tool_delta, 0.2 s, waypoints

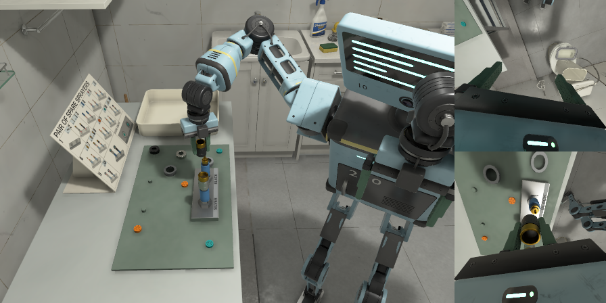R -91 728 886, 0 100 0, 93 0 36, 34. L 297 462 405, 0 100 0, 85 0 -52, 110. Base. Camera 912, 0 64 77, 100 0 0

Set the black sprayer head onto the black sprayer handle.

R508512505500500492495 L500500500
